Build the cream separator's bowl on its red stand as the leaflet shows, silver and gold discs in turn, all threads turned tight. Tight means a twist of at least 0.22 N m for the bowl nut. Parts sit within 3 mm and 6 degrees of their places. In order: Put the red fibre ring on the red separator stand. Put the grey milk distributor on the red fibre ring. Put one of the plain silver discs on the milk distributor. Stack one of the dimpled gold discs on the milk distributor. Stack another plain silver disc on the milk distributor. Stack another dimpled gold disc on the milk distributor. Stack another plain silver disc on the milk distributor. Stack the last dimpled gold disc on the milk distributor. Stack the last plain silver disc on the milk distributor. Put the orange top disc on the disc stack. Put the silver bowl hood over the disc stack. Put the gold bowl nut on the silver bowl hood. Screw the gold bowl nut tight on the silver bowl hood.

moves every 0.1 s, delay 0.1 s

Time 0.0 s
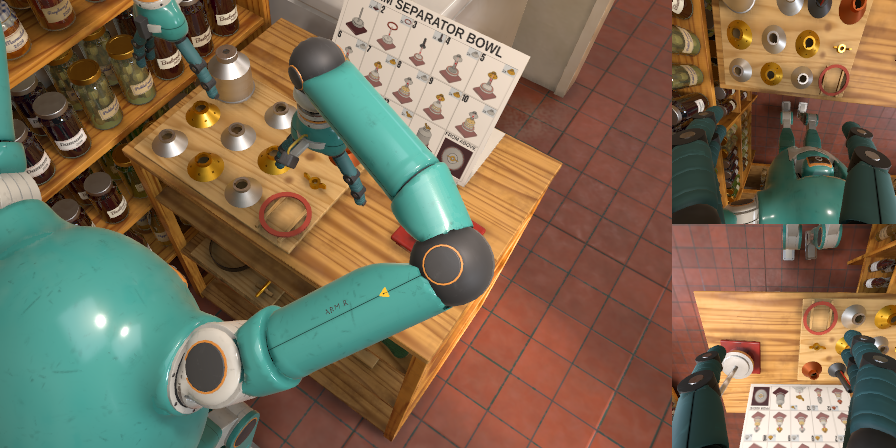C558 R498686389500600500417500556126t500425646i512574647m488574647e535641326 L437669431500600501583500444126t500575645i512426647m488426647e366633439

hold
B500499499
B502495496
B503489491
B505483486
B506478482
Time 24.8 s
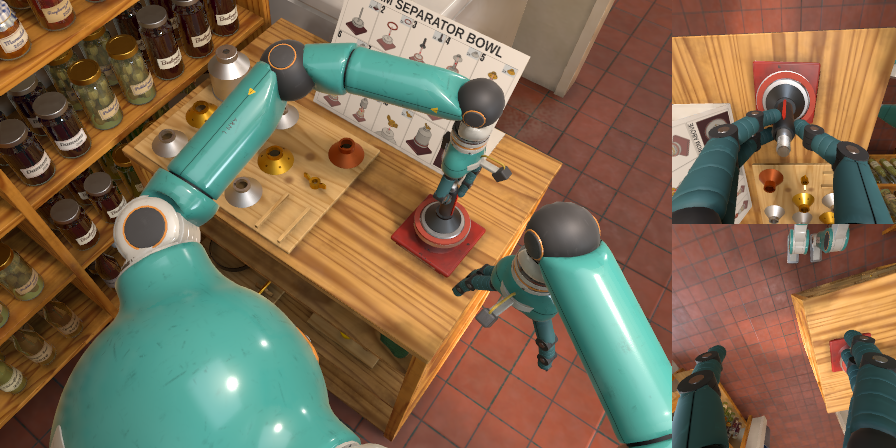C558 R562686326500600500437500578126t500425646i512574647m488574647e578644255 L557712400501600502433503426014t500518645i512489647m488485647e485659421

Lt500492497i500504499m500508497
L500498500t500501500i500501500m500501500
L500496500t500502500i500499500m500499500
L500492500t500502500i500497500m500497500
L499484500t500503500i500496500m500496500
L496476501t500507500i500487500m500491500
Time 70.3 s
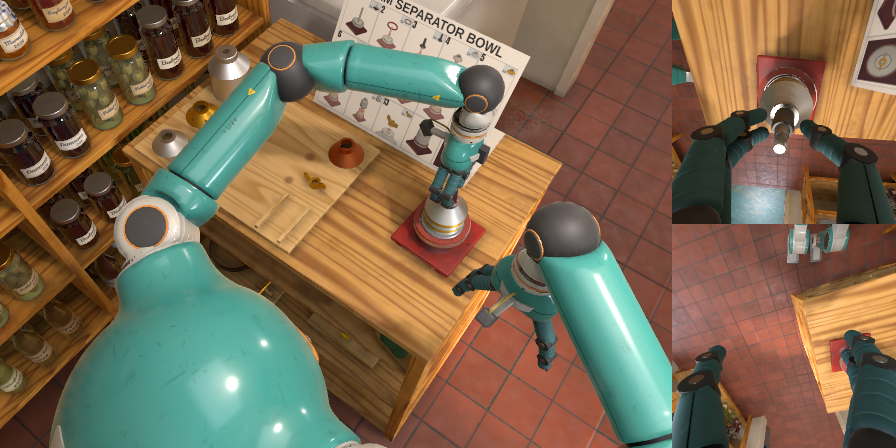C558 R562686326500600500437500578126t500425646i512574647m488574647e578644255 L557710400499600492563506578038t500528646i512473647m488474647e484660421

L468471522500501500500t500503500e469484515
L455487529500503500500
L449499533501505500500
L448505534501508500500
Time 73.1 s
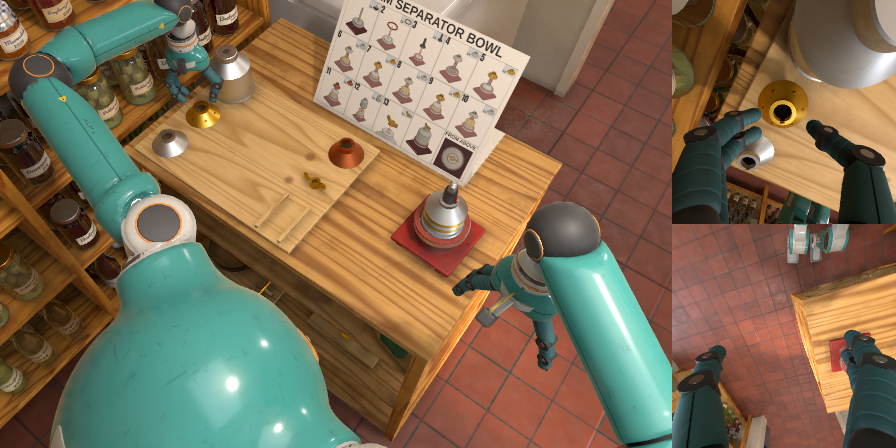C558 R562686326500600500437500578126t500425646i512574647m488574647e578644255 L426735482500600500599500486050t500534646i512467647m488467647e385666421

L500501500
hold
hold
hold
L501509499t500495500i500506500m500505500
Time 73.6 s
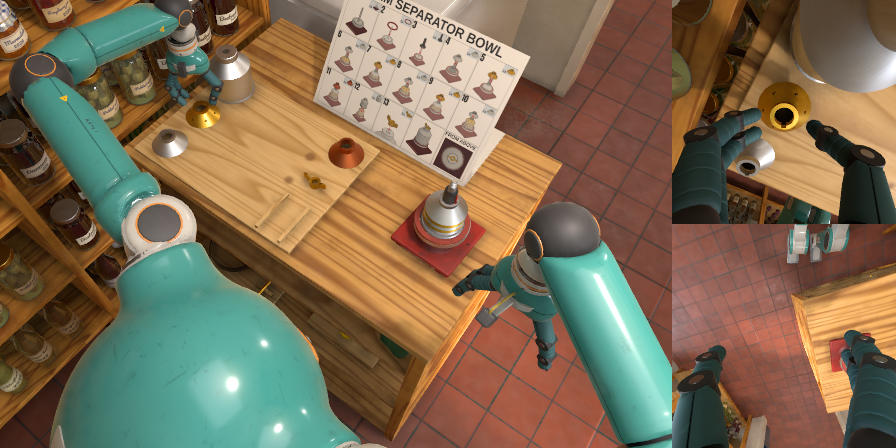C558 R562686326500600500437500578126t500425646i512574647m488574647e578644255 L426737483500600500599500486050t500534646i512467647m488467647e385666421

L501517499500499499500
L500516499t500495500m500505500
L500510500t500495500i500506500m500505500
Lt500495500i500506500m500505500
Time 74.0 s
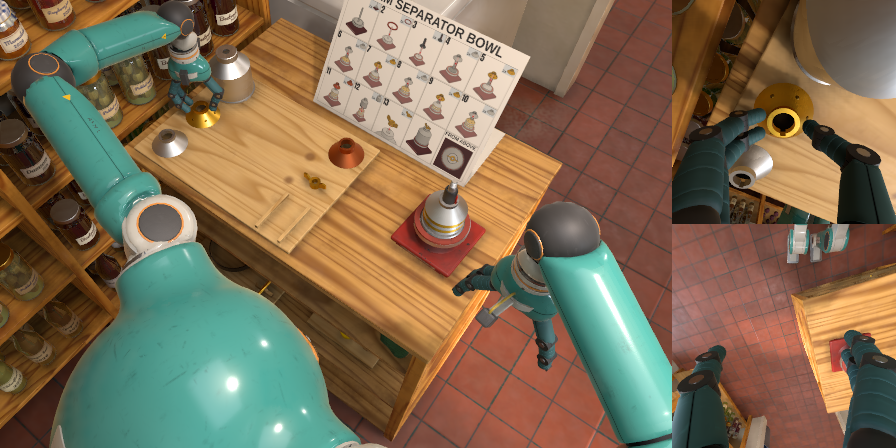C558 R562686326500600500437500578126t500425646i512574647m488574647e578644255 L426742482500600500599500487040t500529646i512473647m488472647e385666422

L500501500t500495500i500506500m500505500
Lt500495500i500506500m500505500
Lt500499500i500501500m500505500
Li500501499m500505500
L500499500t500495498i500505498m500502499
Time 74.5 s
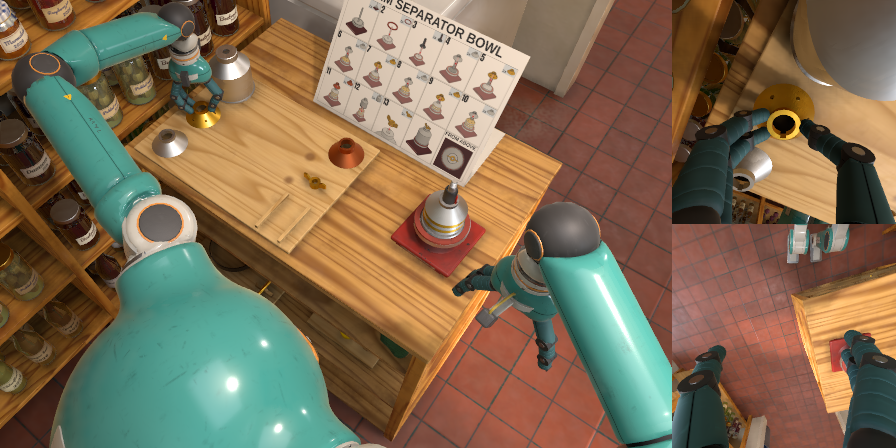C558 R562686326500600500437500578126t500425646i512574647m488574647e578644255 L426743482500600500599500487031t500525646i512476648m488478647e385666422

L500489500t500492498i500507498m500505498
L501476500
L503460498500499500500t500492498i500507499m500505499e495501497
L507450495500497500500t500491498i500508498m500506499e496502498
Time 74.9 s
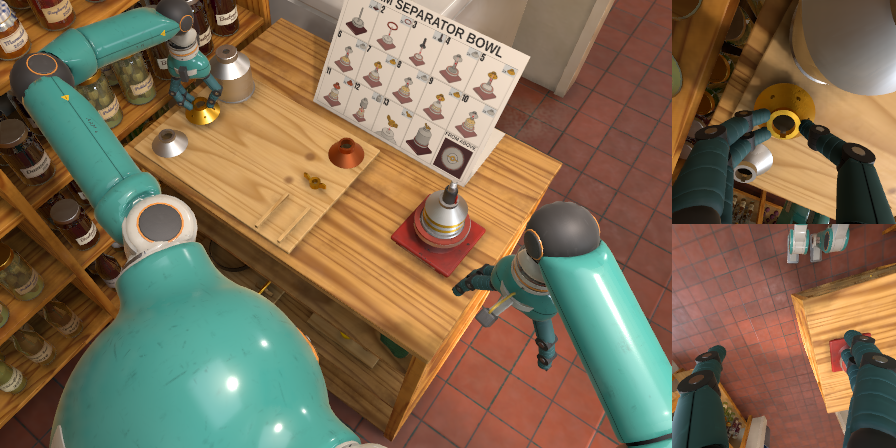C558 R562686326500600500437500578126t500425646i512574647m488574647e578644255 L427738482500600500599500487029t500524646i512477647m488479646e385665421

L517448489500494500500t500490497i500509497m500506498
L528453482499491501500t500490497i500510497m500507498
L539462475499489501500
L546473471500488500500t500488496i500511497m500508497
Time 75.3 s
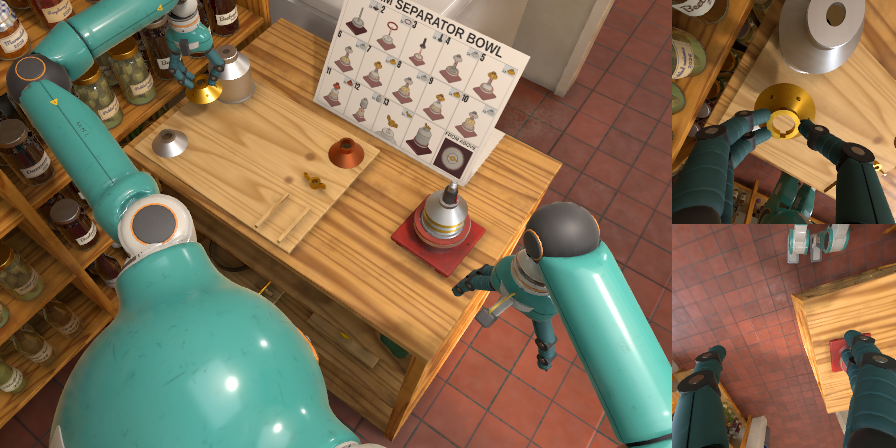C558 R562686326500600500437501578126t500425646i512574647m488574647e578644255 L433717478500600500600500496029t500524646i512478647m488479647e385665421

L550482468500488500500
L550488467499488500500t500486495i500512496m500509497
L551491466499488500500
L552491466500487499500t500485495i500514496m500511497
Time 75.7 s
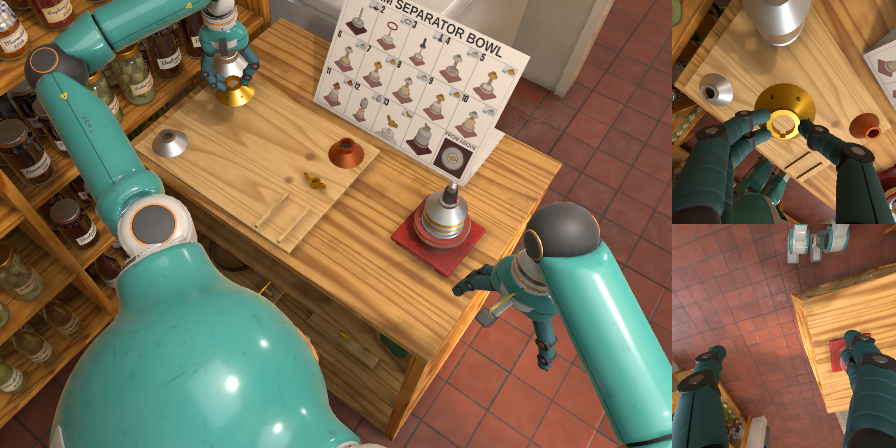C558 R562686326500600500437500578126t500425646i512574647m488574647e578644255 L454708465500600500599500513028t500523645i512478647m488479646e392664426

L552491466500487499500
L552490466499488500500t500484494i500515495m500512496
L552490466499488500500e543492514
L551491467500487500500
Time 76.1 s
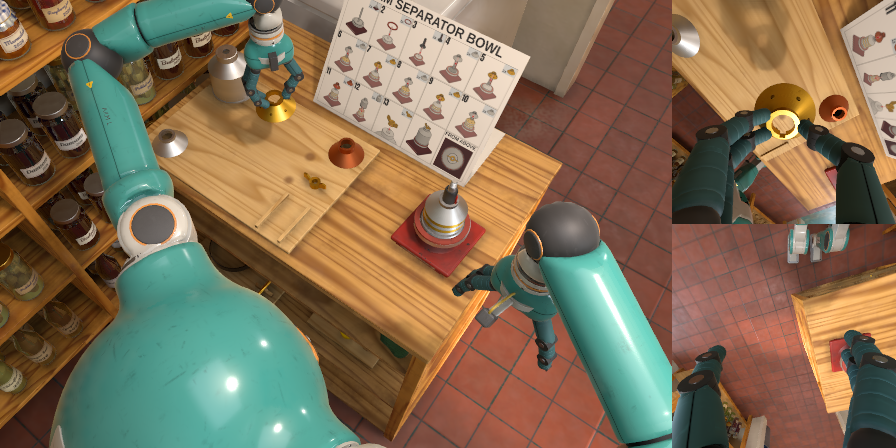C558 R562686326500600500437501578126t500425646i512574647m488574647e578644255 L477703450500600500595500531028t500523645i512478647m488479646e406663434

L551490466500487499500
L551491466499487499500
L552490467499488500500e552490501
L552490467500488500500e552487496
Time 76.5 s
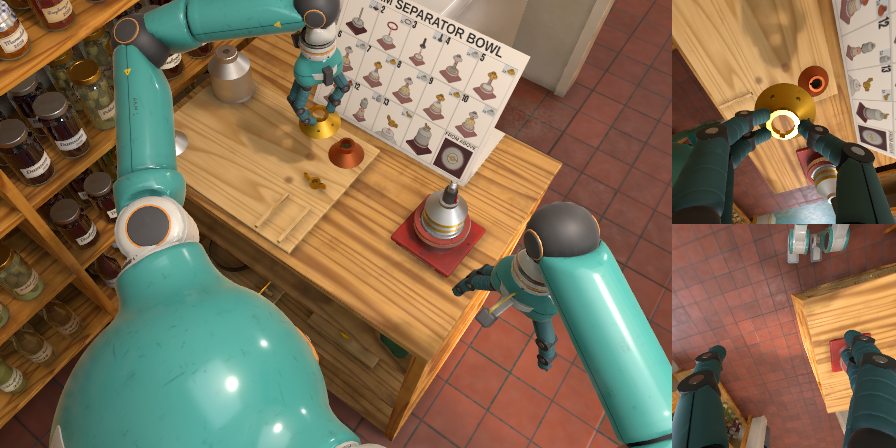C558 R562686326500600500437501578126t500425646i512574647m488574647e578644255 L499699436500600500588500548028t500523645i512478647m488479646e426659438

L552490466500487500500
L551490466500487499500
L551491467500488499500
L551491467500488500500
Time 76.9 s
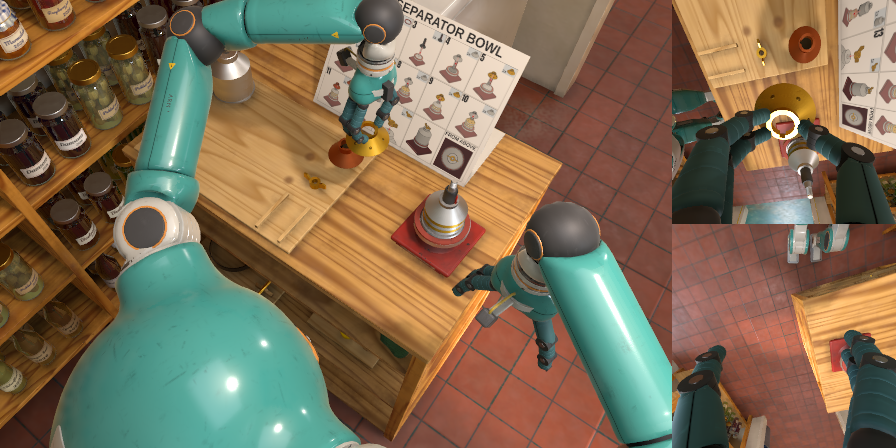C558 R562686326500600500437500578126t500425646i512574647m488574647e578644255 L522695422500600500577500564028t500523645i512478647m488479646e450654435

L552490466500489500500
L550491467500491499500
L544494471500494499500
L537499476500496499500
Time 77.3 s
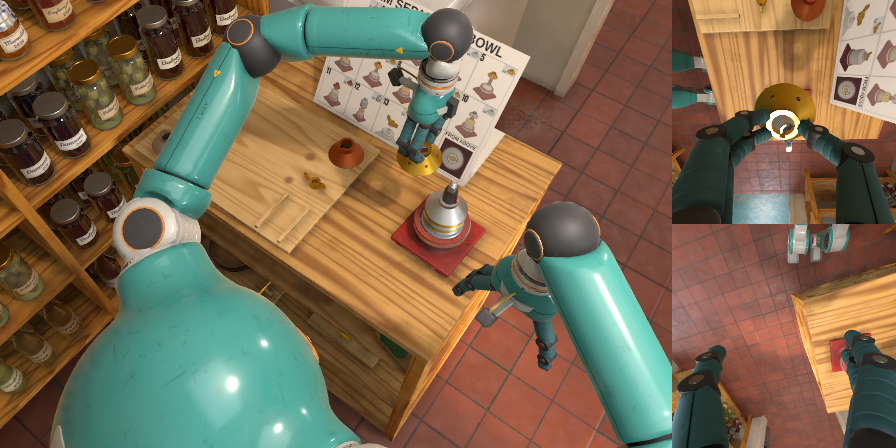C558 R562686326500600500437501578126t500425646i512574647m488574647e578644255 L544691408500600500566500575028t500523645i512478647m488479646e473651425

L526507483
L516514489
L508519495500500500500
L502519499e499505503
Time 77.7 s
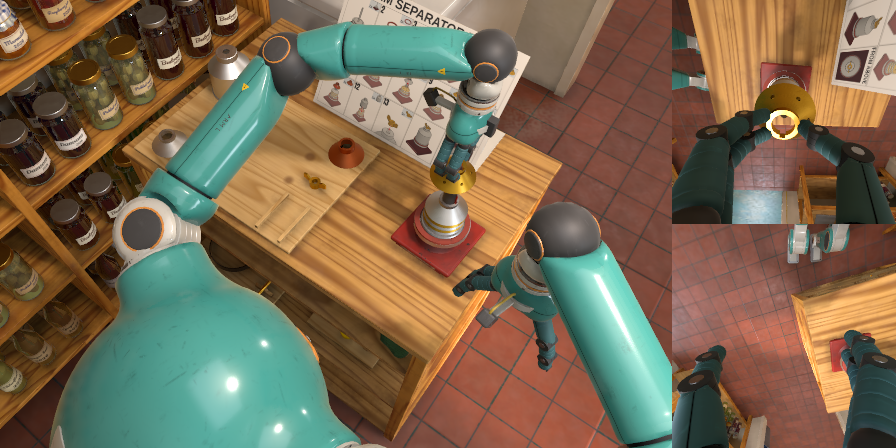C558 R562686326500600500437500578126t500425646i512574647m488574647e578644255 L556693400500600500563500577028t500523645i512478647m488479646e485653417

L500513500
hold
hold
hold
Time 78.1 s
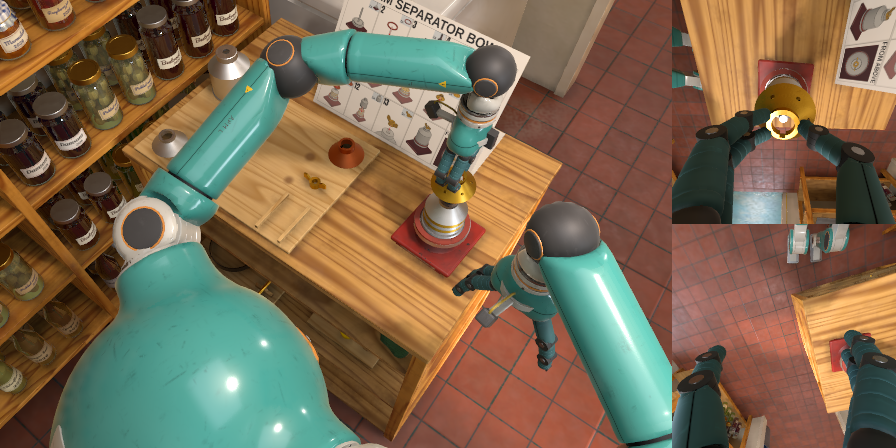C558 R562686326500600500437500578126t500425646i512574647m488574647e578644255 L557699400500600500563500578028t500523645i512478647m488479646e485654418

L500510501497500501500
L500519502495501502500
L500522502496501502500
L500519501498500500500
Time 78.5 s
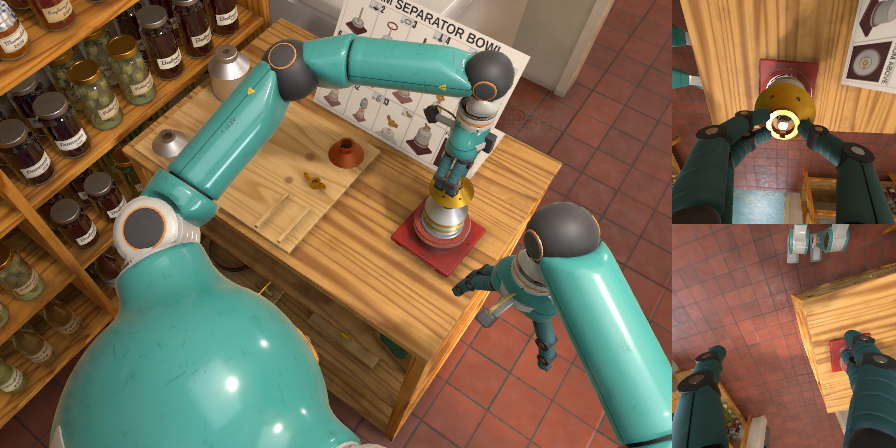C558 R562686326500600500437500578126t500425646i512574647m488574647e578644255 L557704400498600495564505577028t500523645i512478647m488479646e486657419

L499517500
L499515500
L500515500
L500515500
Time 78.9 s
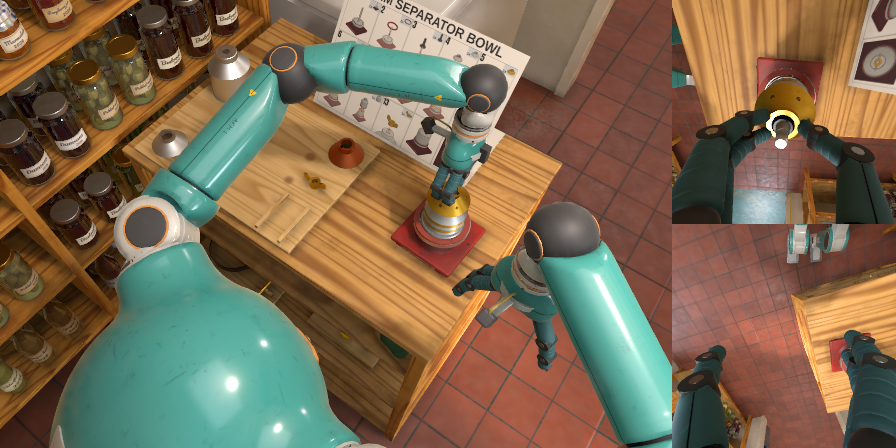C558 R562686326500600500437500578126t500425646i512574647m488574647e578644255 L557711400498600494564505577028t500523645i512478647m488479646e485660421

L500509500
L500503500
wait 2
Lt500492498i500508498m500506499
L500499500t500501500i500501500m500501500
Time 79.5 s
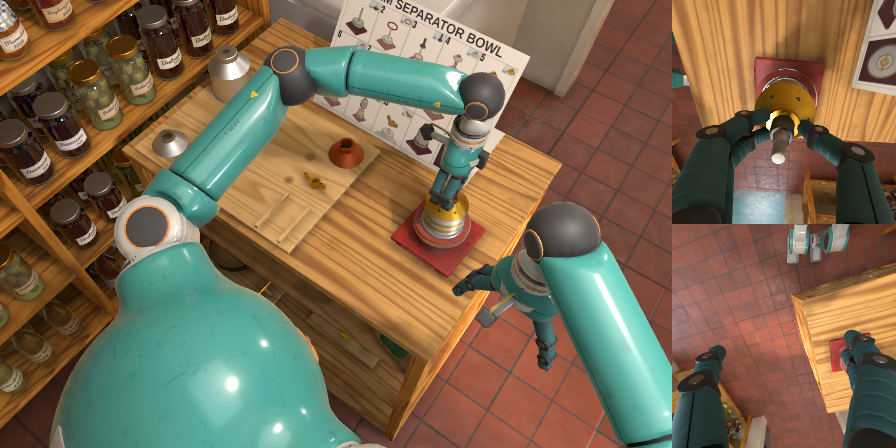C558 R562686326500600500437500578126t500425646i512574647m488574647e578644255 L557714400498600494563505577028t500523645i512478647m488479646e485662422

L500496500t500502500i500498500m500498500
L500492500t500502500i500497500m500497500
L500484500t500503500i500496500m500496500
L497475501t500507500i500492500m500491500
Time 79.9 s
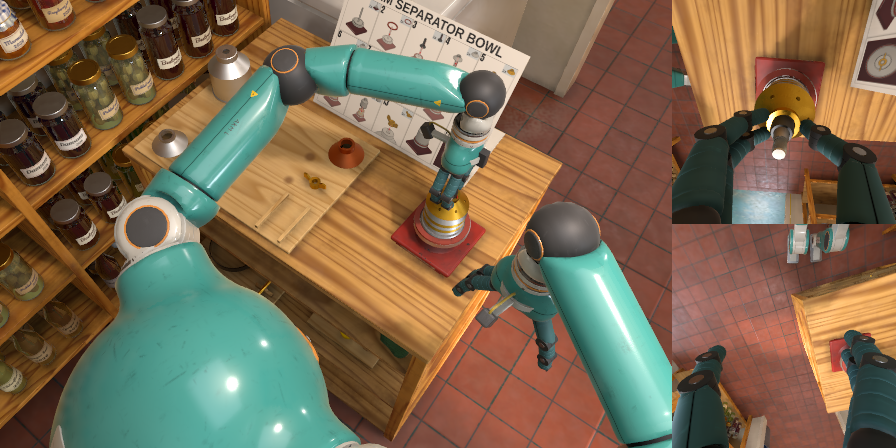C558 R562686326500600500437500578126t500425646i512574647m488574647e578644255 L557713400498600494563505577032t500526645i512476647m488477647e485662421

L486468506t500508500i500492500m500491500
L472467512
L458477519500502500500i500497499
L448492523500504500500
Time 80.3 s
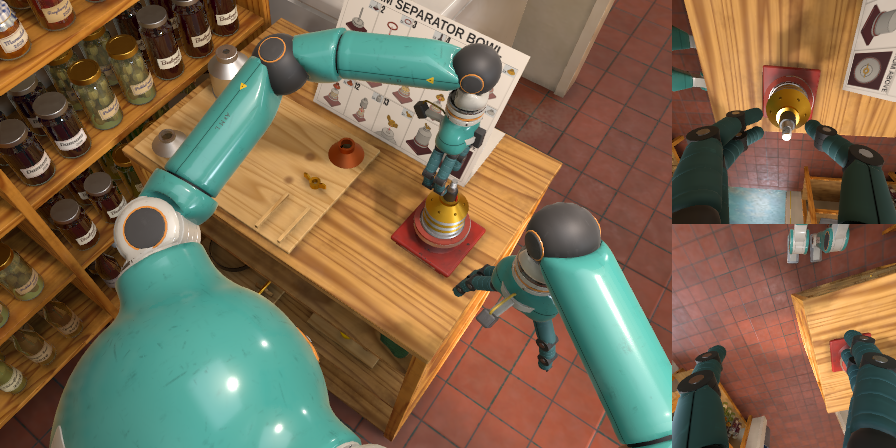C558 R562686326500600500437500578126t500425646i512574647m488574647e578644255 L551701403499600495564505577048t500533646i512468647m488469647e480656423

L443503525500507500500
L443507525500510500500e444503524
L443508524500513500500e442504519
L444509524500515500500e443506514
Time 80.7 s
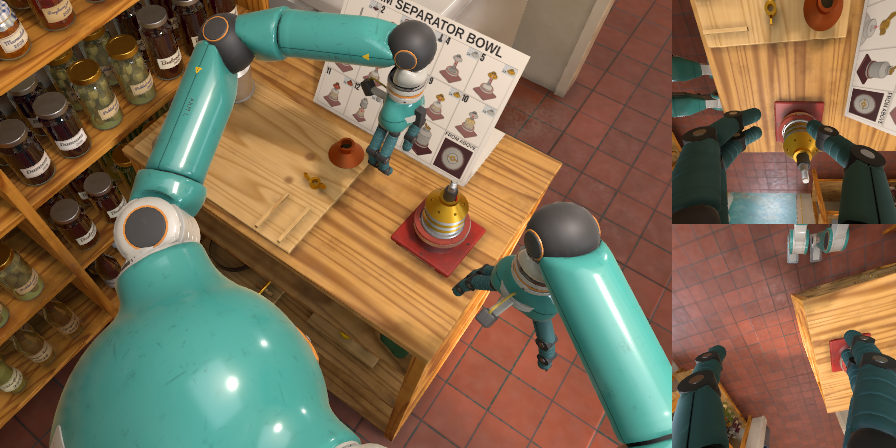C558 R562686326500600500437500578126t500425646i512574647m488574647e578644255 L527700413499600495571504570050t500534645i512467646m488467647e457656434

L444509524500516500500
L444508525501516500500
L444509525501516500500
L444508524500516500500
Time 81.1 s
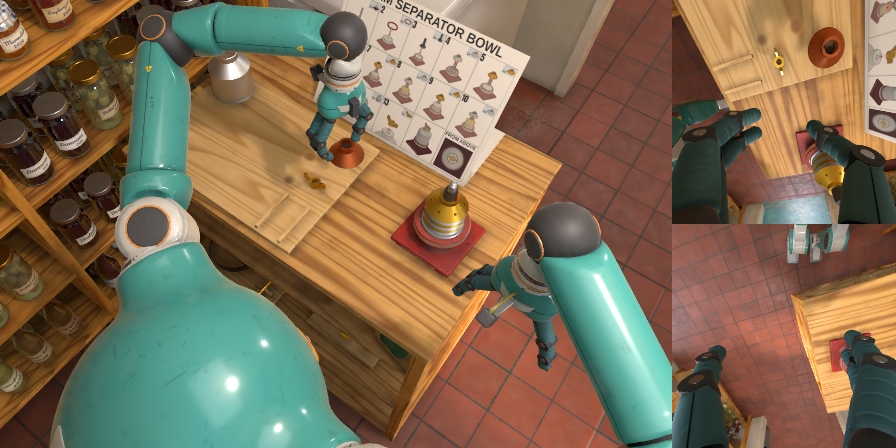C558 R562686326500600500437500578126t500425646i512574647m488574647e578644255 L503704423499600496585503552050t500534645i512467646m488467647e431659438

L444508524500516500500
L444508524501516499500
L444509524501516499500
L444509524501516500500
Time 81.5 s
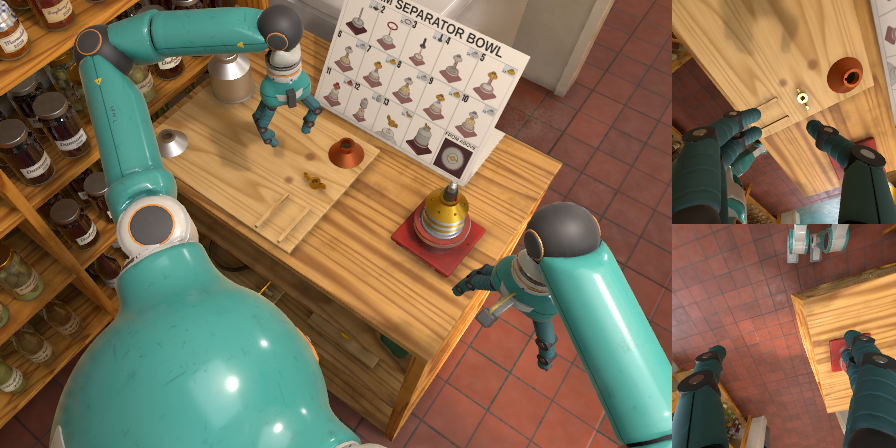C558 R562686326500600500437500578126t500425646i512574647m488574647e578644255 L478707433500600497595501531050t500534645i512467646m488467647e405663433

L444508525501516500500
L444508525501516500500e457506470
L444508524501516500500e462508470
L444509524500516500500e467507470
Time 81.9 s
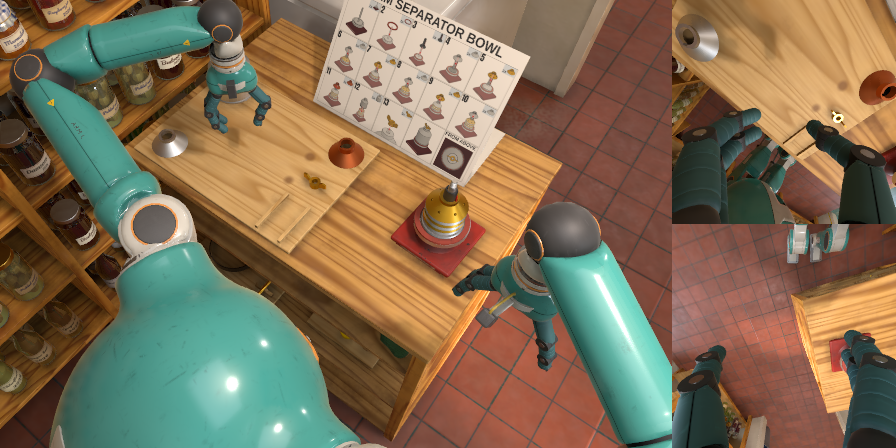C558 R562686326500600500437500578126t500425646i512574647m488574647e578644255 L454711443500600499600500508050t500534645i512467646m488467647e384664420

L444511524501516500500e472506471
L445514524501516500500e476506473
L448520523501515500500e481506476
L451527522501513501500e485505480
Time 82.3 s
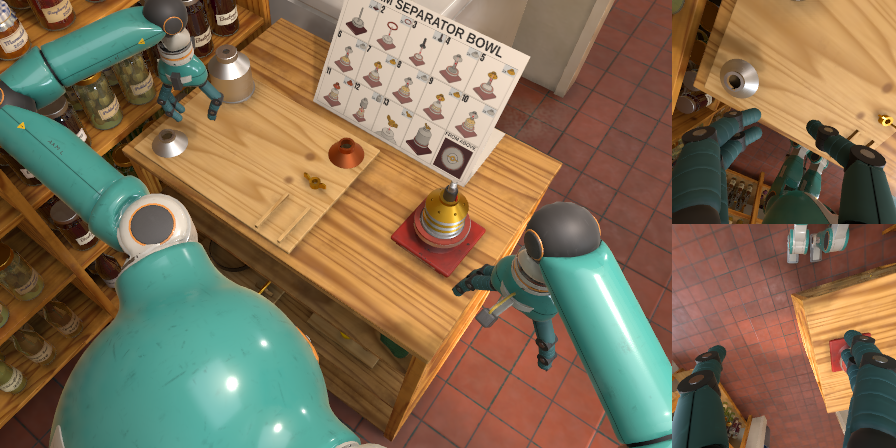C558 R562686326500600500437500578126t500425646i512574647m488574647e578644255 L430716453500600499599499485050t500534645i512467646m488467647e371667407

L461534517501509501500e490505486
L471539512501506500500e494504491
L483534507e497503496
L492523504e499502499
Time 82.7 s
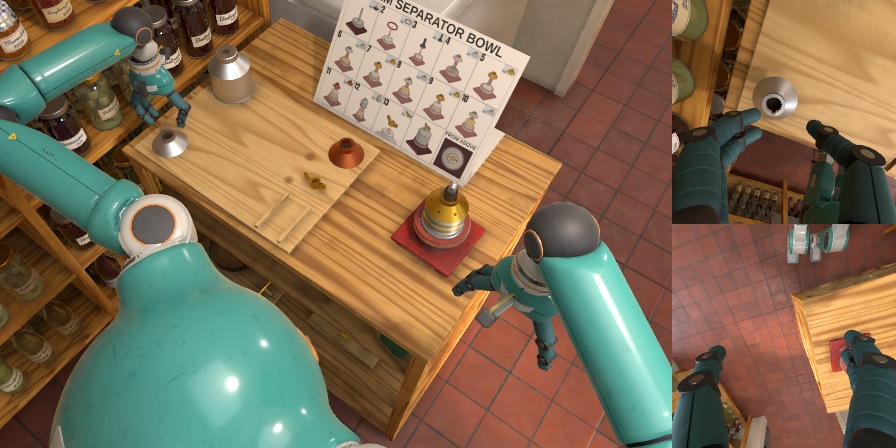C558 R562686326500600500437500578126t500425646i512574647m488574647e578644255 L412730460500600500596500471050t500534645i512467646m488467647e367669400

L498513501
L499505500
L499501500
hold
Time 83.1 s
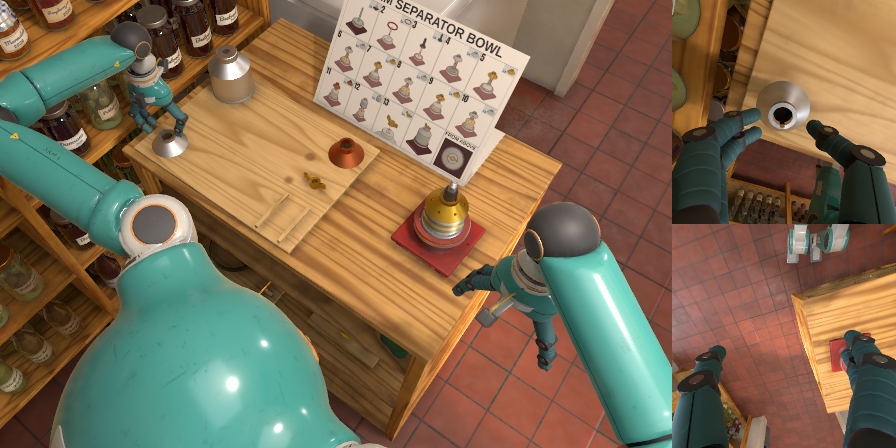C558 R562686326500600500437500578126t500425646i512574647m488574647e578644255 L410737461500600500595500470050t500534645i512467646m488467647e366670400

hold
hold
L501508500t500495500i500505500m500505500
L501516500
L500515500t500495500m500506500
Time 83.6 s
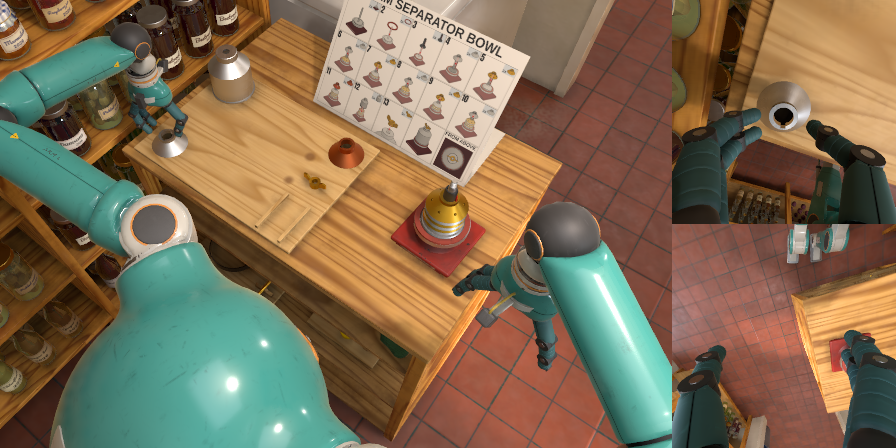C558 R562686326500600500437500578126t500425646i512574647m488574647e578644255 L410738461500600500595500470049t500533646i512467646m488468647e366670400

L500509500t500495500i500505500m500506500
L500504500t500495500i500505500m500506500
Lt500495500i500505500m500506500
Lt500495500i500505500m500506500
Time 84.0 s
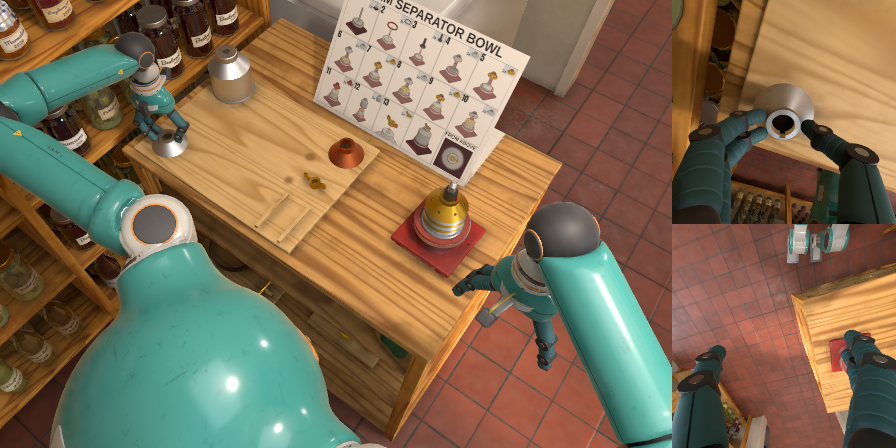C558 R562686326500600500437500578126t500425646i512574647m488574647e578644255 L410743461500600500595500470036t500527646i512474646m488475647e367670401

L500500500t500499500i500505500m500501500
Li500501500m500502499
L500499500t500493498i500504499m500506498
L500488500t500486495i500509497m500511496
L501475500500499500500t500482493i500512496m500513496e498501497
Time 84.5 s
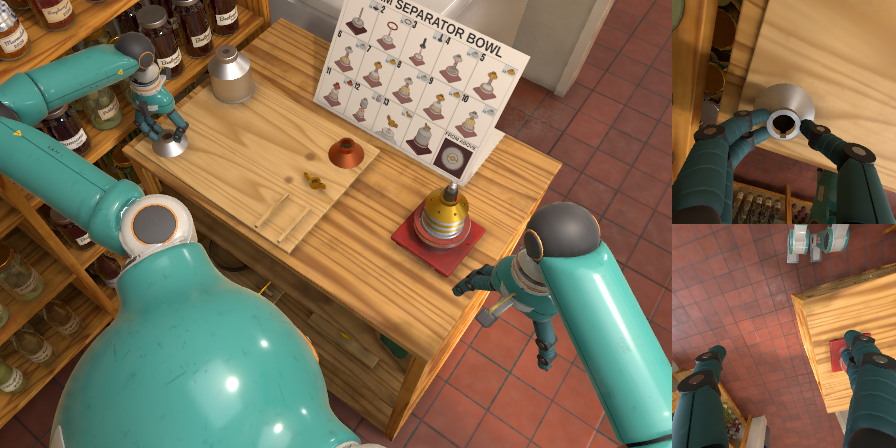C558 R562686326500600500437500578126t500425646i512574647m488574647e578644255 L410743461500600500595500470031t500525646i512477647m488478647e367670401

L504460499500498500500t500484494i500513496e498499497
L509449496500496500500m500513496e501498501
L520447491499493500500
L532452486499490500500
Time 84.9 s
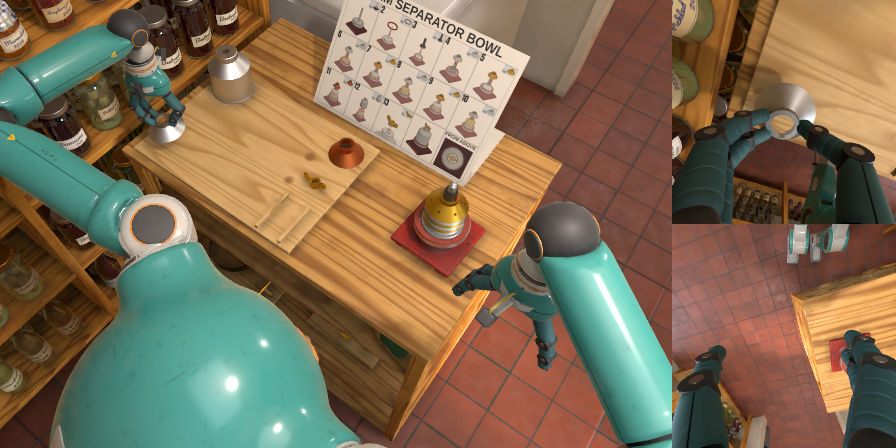C558 R562686326500600500437500578126t500425646i512574647m488574647e578644255 L412727460500600501596500473028t500522645i512477647m488478646e366669400

L544463481500488500500
L552475478500486501500e517495523
L556484476499486500500e522496528
L557489476499486500500e526495529
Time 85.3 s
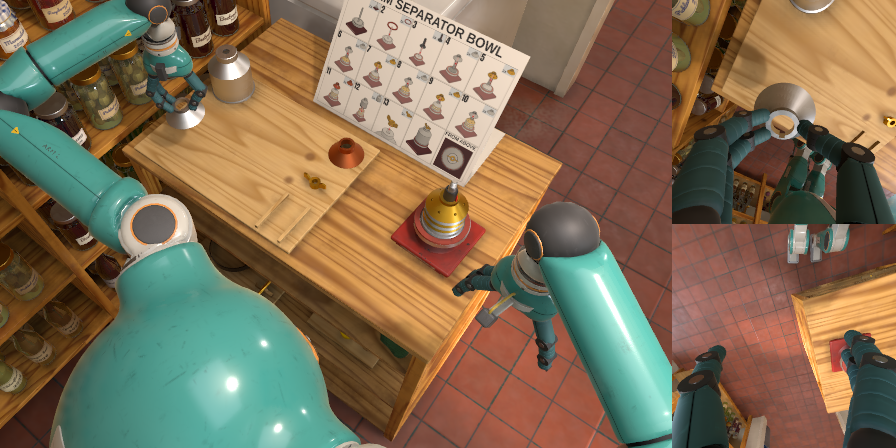C558 R562686326500600500437500578126t500425646i512574647m488574647e578644255 L429710453500600501600500490028t500522645i512477647m488478646e372666407

L558491475500485500500e531494531
L558491475500485500500e536495532
L558490475500485499500
L558491475499485500500
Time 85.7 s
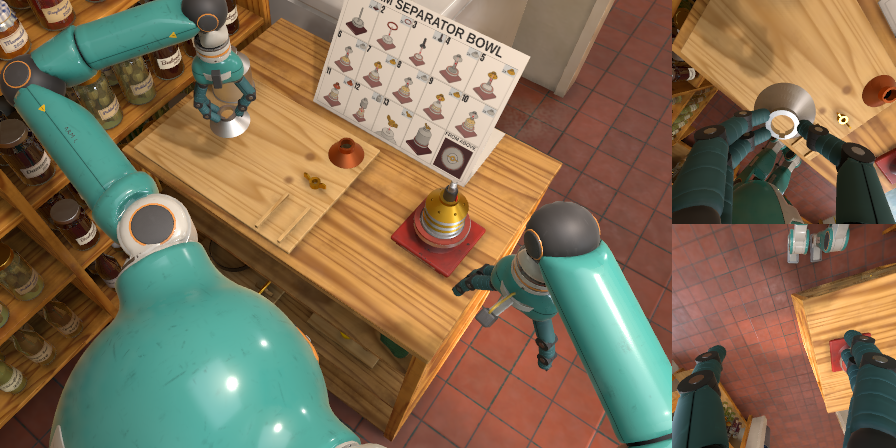C558 R562686326500600500437500578126t500425646i512574647m488574647e578644255 L454705443500600501599500511028t500522645i512477647m488478646e385664421

L558490475499485499500
L558491475500486499500
L557491475500485499500e559494519
L557490475500485500500e561493514
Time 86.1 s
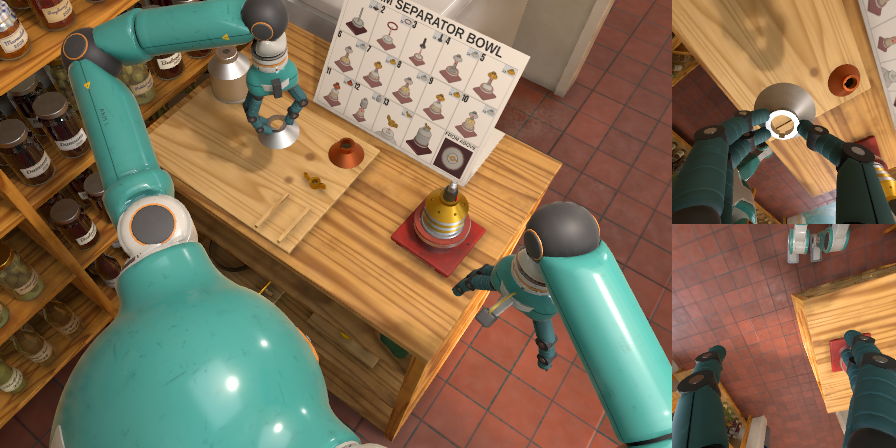C558 R562686326500600500437501578126t500425646i512574647m488574647e578644255 L479702432500600500595500532028t500522645i512477647m488478646e407662434

L558490475500485500500e562491508
L558491475500486500500e562491502
L558491475500486499500
L558491475500485499500
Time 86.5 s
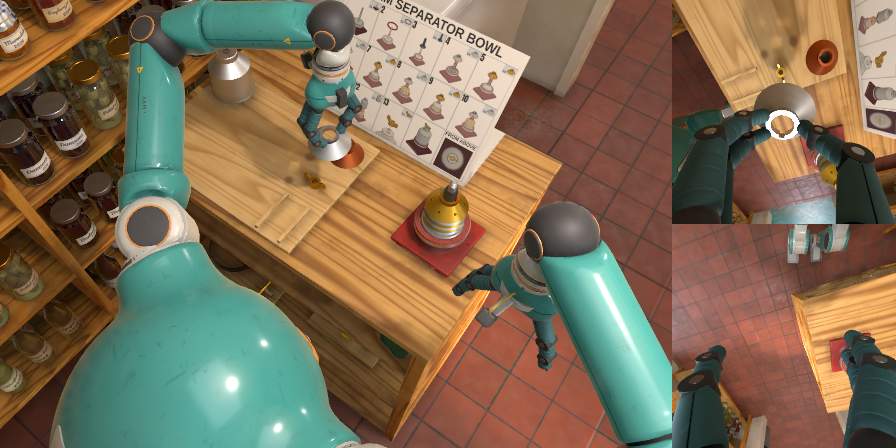C558 R562686326500600500437501578126t500425646i512574647m488574647e578644255 L504697422499600500586501551028t500522645i512477647m488479646e434658438

L558490475500485499500t500485495i500514495
L557490475500486500500
L557491475500488500500
L556492475500489499500e553489469
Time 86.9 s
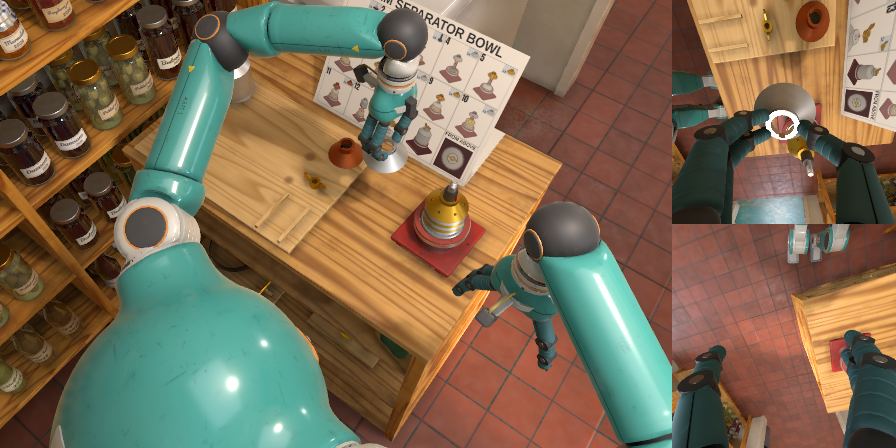C558 R562686326500600500437501578126t500425646i512574647m488574647e578644255 L530693411499600500573501569028t500523645i512477646m488479646e461655433

L551494478500492499500e546491468
L543497481501496499500e539498471
L531506487501498499500e527504480
L519514492500499499500
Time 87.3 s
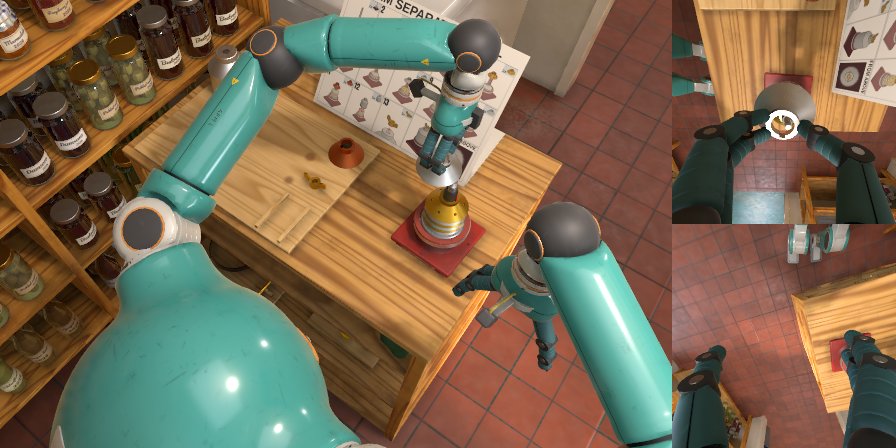C558 R562686326500600500437500578126t500425646i512574647m488574647e578644255 L552691402499600500564501577028t500523645i512477646m488479646e482653420

L509519497
L503519499
L500513500
hold
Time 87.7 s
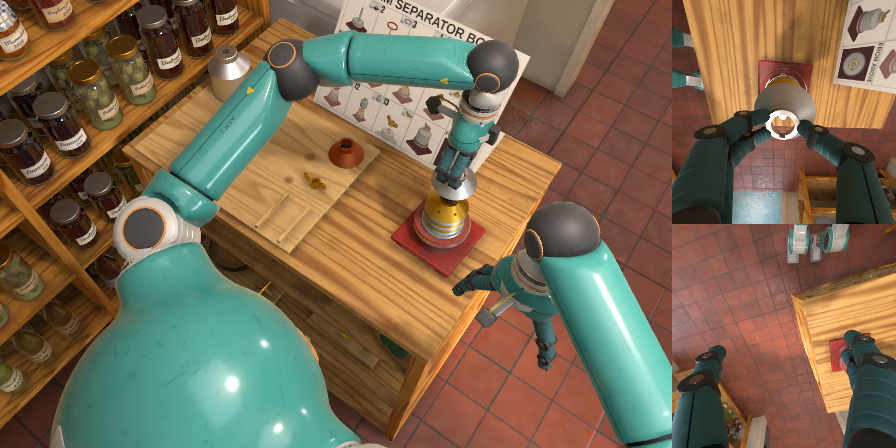C558 R562686326500600500437500578126t500425646i512574647m488574647e578644255 L557698400500600500563500578028t500523645i512477646m488479646e486656418

hold
hold
L499508501496500500500
L499517501492501500500
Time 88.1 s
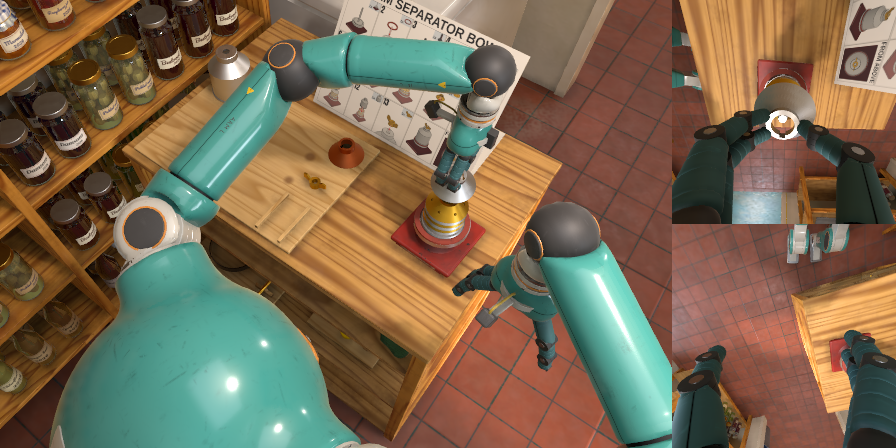C558 R562686326500600500437500578126t500425646i512574647m488574647e578644255 L557699400500600500563500578028t500523645i512477646m488479646e486657418

L500521502
L500518501498500500500
L500515499
L500513500
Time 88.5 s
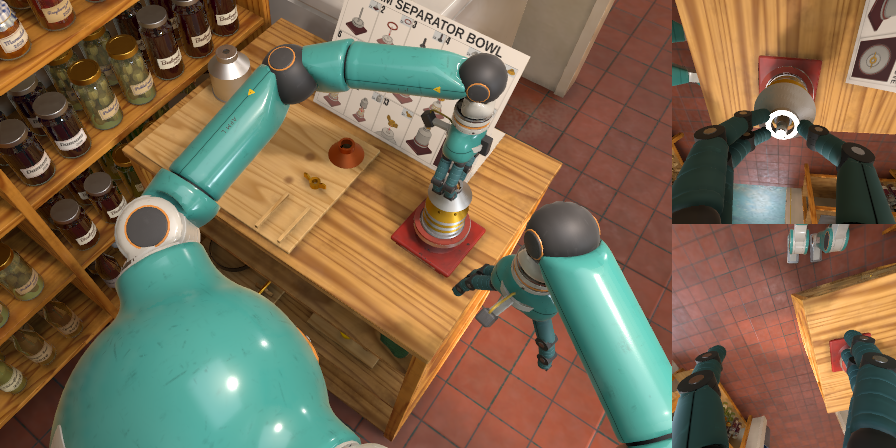C558 R562686326500600500437500578126t500425646i512574647m488574647e578644255 L557707400500600492564506577028t500523645i512477646m488479646e485662422

L500513501
L500512500
L500507500
hold
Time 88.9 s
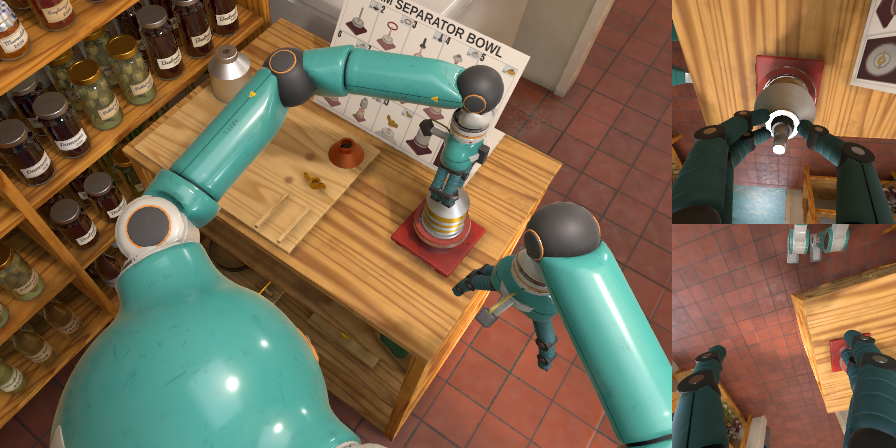C558 R562686326500600500437500578126t500425646i512574647m488574647e578644255 L557712400500600493564506577028t500523645i512477646m488479646e485664423

L500500500
hold
Lt500488496i500511496m500510497
L500499500t500495499i500504499m500504499
L500498500t500501500i500499500m500499500
L500496500t500502500i500498500m500498500
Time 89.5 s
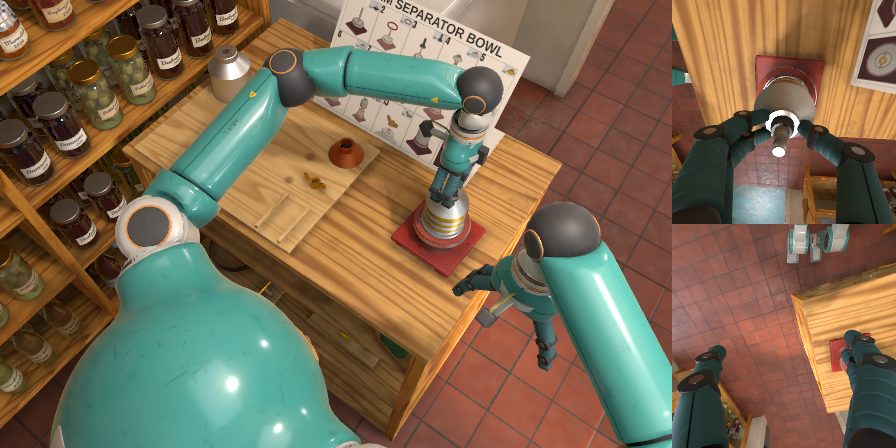C558 R562686326500600500437500578126t500425646i512574647m488574647e578644255 L557712400500600493564506577029t500523645i512477646m488478646e485665423

L500493500t500503500i500497500m500497500
L499484500t500504500i500496500m500496500
L497476502t500508500i500492500m500491500
L487474516
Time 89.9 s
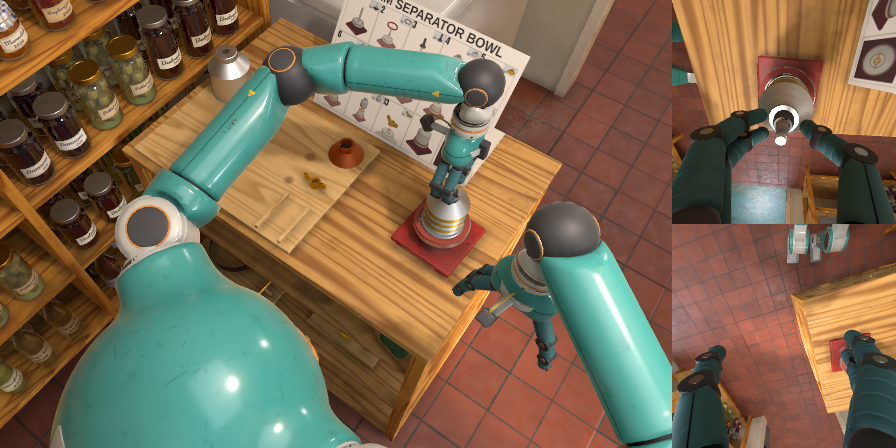C558 R562686326500600500437500578126t500425646i512574647m488574647e578644255 L557707400500600492564506577036t500527645i512473647m488475647e485663422

L473479532500503500500
L463493542500517499500t500503500m500497500
L460508546501535498500
L459517547502548497500e457511526
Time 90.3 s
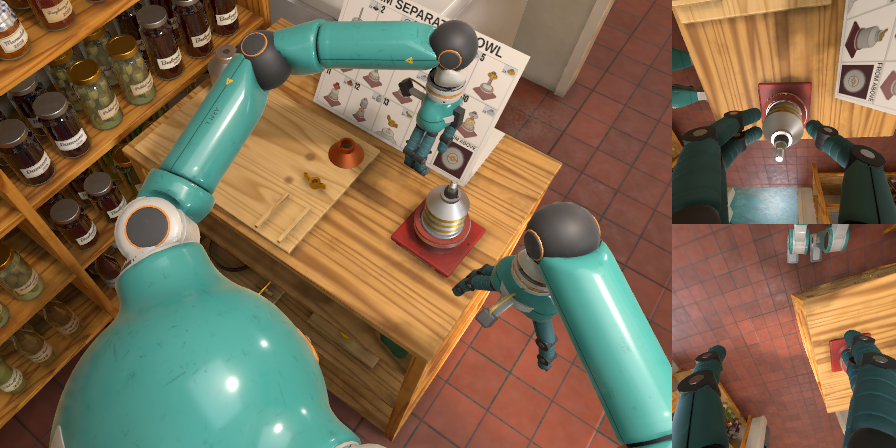C558 R562686326500600500437500578126t500425646i512574647m488574647e578644255 L544702414500600493576504565049t500533645i512467647m488468647e474660428

L460519546502554497500
L461521544502556498500
L463522542502555498500
L465526540502555498500
